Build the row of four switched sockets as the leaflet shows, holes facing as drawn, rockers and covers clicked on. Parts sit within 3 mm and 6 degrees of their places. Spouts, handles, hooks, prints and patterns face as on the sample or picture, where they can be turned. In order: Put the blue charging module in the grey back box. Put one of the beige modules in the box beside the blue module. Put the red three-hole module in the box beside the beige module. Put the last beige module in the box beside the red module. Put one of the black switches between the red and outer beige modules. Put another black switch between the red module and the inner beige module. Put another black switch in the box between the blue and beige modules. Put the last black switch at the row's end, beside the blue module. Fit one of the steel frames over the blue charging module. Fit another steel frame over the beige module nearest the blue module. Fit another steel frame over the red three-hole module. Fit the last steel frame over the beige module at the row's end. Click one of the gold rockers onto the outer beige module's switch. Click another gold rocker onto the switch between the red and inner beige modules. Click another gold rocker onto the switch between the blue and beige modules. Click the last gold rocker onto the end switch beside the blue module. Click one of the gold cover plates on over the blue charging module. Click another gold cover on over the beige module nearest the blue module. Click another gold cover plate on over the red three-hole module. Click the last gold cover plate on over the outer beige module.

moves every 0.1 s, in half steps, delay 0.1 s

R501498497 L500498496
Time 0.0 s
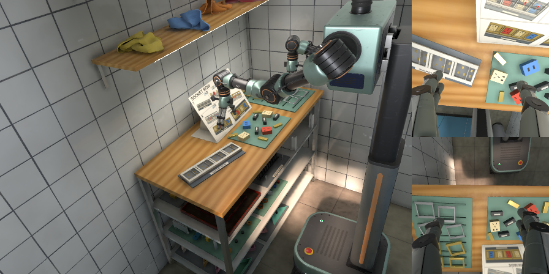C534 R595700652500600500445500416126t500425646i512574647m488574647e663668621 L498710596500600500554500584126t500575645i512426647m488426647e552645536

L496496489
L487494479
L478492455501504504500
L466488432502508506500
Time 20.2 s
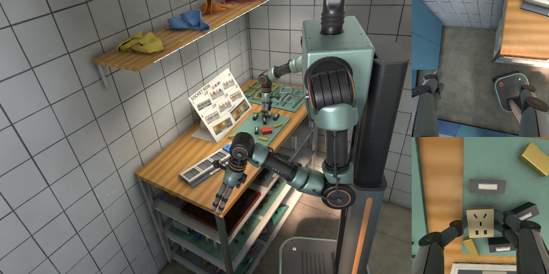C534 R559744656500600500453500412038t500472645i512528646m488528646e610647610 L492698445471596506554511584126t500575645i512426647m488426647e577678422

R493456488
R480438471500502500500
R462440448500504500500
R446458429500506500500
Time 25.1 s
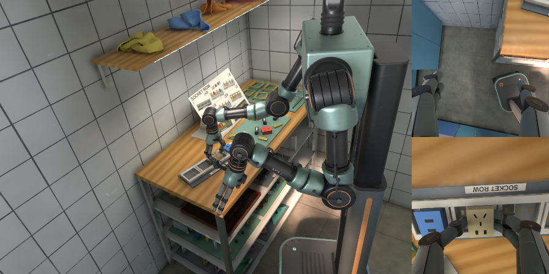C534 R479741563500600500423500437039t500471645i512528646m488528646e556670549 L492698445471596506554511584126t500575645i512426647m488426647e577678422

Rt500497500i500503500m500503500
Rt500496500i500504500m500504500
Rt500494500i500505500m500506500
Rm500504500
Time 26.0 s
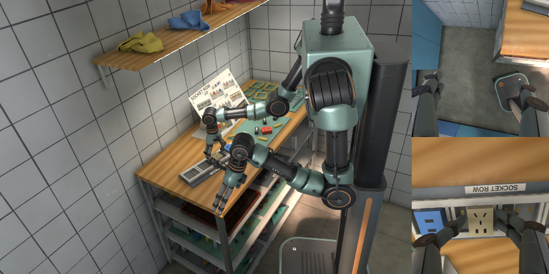C534 R479741562500600500423500437054t500464645i512535646m488535646e556670549 L492698445471596506554511584126t500575645i512426647m488426647e577678422

R524458516500508500500
R548452533500520500500
R565462543500540500500
R571480547500556500500
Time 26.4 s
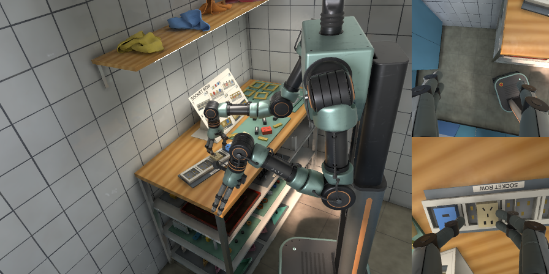C534 R483733566499600500418499442054t500464645i512535646m488535646e562672550 L492698445471596506554511584126t500575645i512426647m488426647e577678422

R572492551500566500500
R569496550499568498500
R567498549499566498500
R569500548500566500500
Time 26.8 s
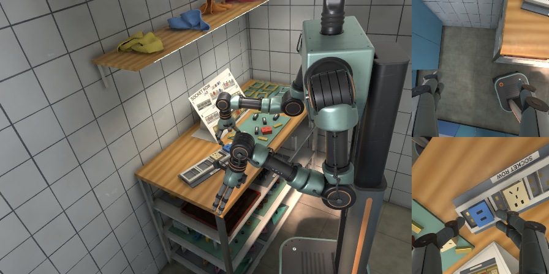C534 R498731576499600500401499484054t500464645i512535646m488535646e576676559 L492698445471596506554511584126t500575645i512426647m488426647e577678422

R571500547500566500500
R571498547500566500500
R569498550499566498500
R569500548499566498500
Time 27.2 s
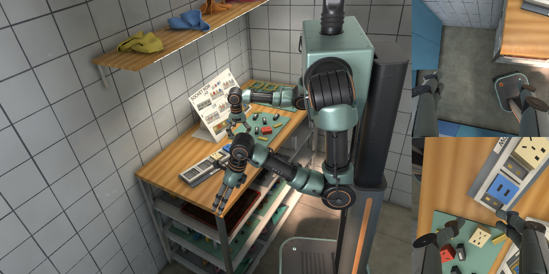C534 R513731587499600500405499532054t500464645i512535646m488535646e591676570 L492698445471596506554511584126t500575645i512426647m488426647e577678422

R569500548500568500500
R568498546500568500500
R571498547500568500500
R571500547500566500500
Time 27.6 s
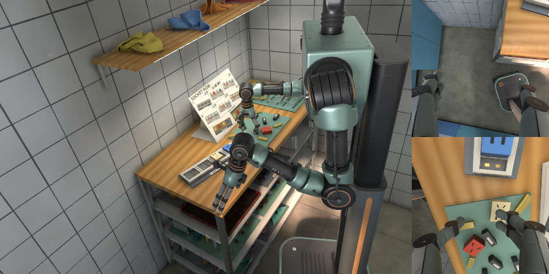C534 R527731597500600500431500573054t500464645i512535646m488535646e606669585 L492698445471596506554511584126t500575645i512426647m488426647e577678422

R569502548500566500500
R566506547500564500500
R562516542498554501500
R558524537498542501500
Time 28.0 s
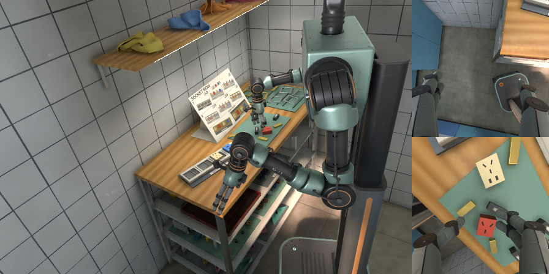C534 R541732607500600500473500596054t500464645i512535646m488535646e618655599 L492698445471596506554511584126t500575645i512426647m488426647e577678422

R540526525500522500500
R522524513502508499500
R508518503
R502510499
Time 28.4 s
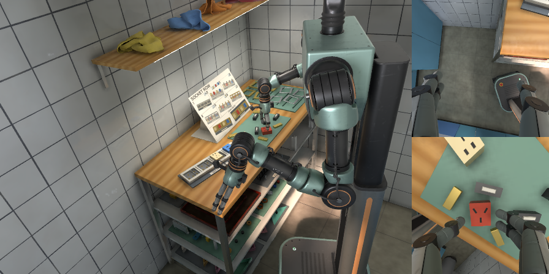C534 R550737613500600500492500600054t500464645i512535646m488535646e623649604 L492698445471596506554511584126t500575645i512426647m488426647e577678422

R499502498500500500500
hold
hold
hold
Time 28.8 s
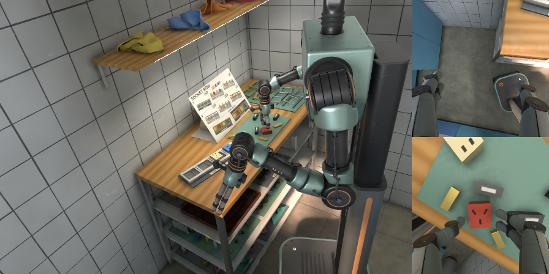C534 R550739613500600500492500600054t500464645i512535646m488535646e623650602 L492698445471596506554511584126t500575645i512426647m488426647e577678422

hold
hold
R503498497
hold
R501498497
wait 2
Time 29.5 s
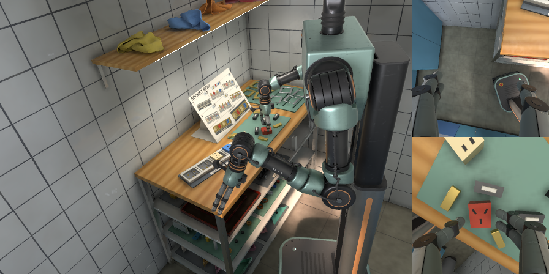C534 R550739613500600500492500600054t500464645i512535646m488535646e623650602 L492698445471596506554511584126t500575645i512426647m488426647e577678422

R500510500
R500522500
R501526497
R501522497
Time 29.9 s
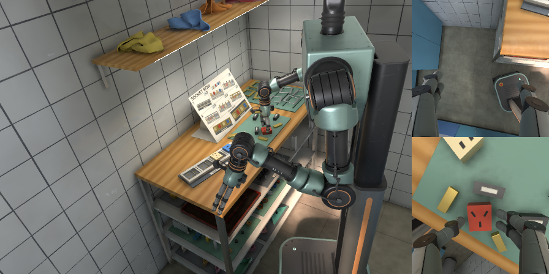C534 R550742613500600500492500600054t500464645i512535646m488535646e622652600 L492698445471596506554511584126t500575645i512426647m488426647e577678422

hold
R502502499
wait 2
R501498497t500504500i500496500m500496500
Rt500512500i500488500m500488500
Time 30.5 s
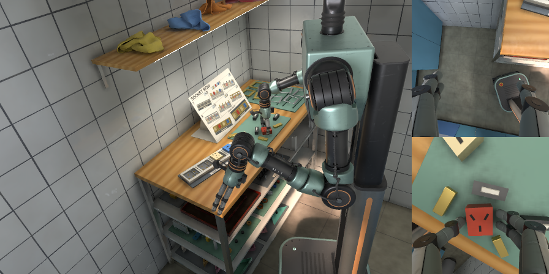C534 R550744613500600500492500600054t500464645i512535646m488535646e622655598 L492698445471596506554511584126t500575645i512426647m488426647e577678422

hold
Rt500503500i500498500m500498500
Rt500508498i500495499m500495499
Rt500516495i500489497m500490497
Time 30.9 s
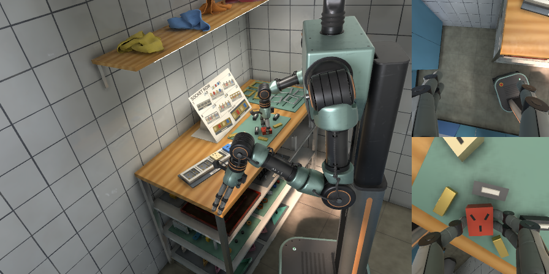C534 R550744613500600500492500600041t500470646i512529647m488529647e622655598 L492698445471596506554511584126t500575645i512426647m488426647e577678422

Rt500519494i500485496m500486496
Rm500486496
R501496497t500519494i500483496m500484496
R501486497
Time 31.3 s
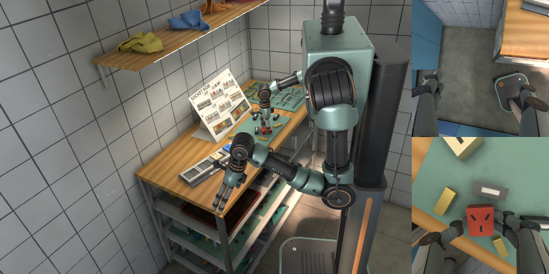C534 R550744613500600500492500600038t500472645i512528646m488528646e622655598 L492698445471596506554511584126t500575645i512426647m488426647e577678422

R502470499
R503452501
R502438499
R501446497
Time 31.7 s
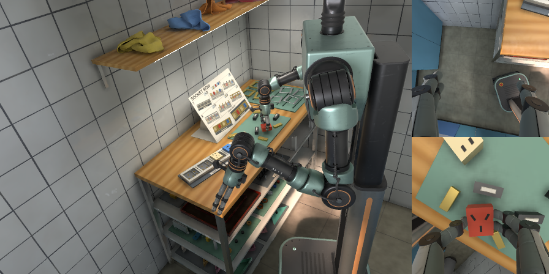C534 R550737614500600500492500600038t500472645i512527647m488528646e623650602 L492698445471596506554511584126t500575645i512426647m488426647e577678422

R500460496
R501480497500500500500
R501492497
hold
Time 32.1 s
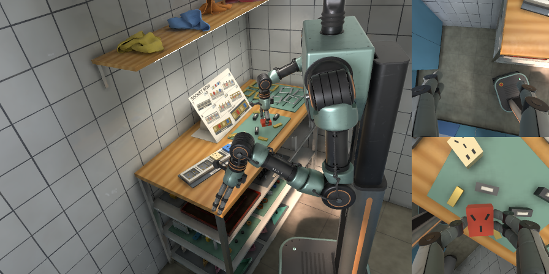C534 R550731613500600500492500600038t500472645i512527647m488528646e623641609 L492698445471596506554511584126t500575645i512426647m488426647e577678422

hold
B501501500
B504507498
B511519495
B519532491
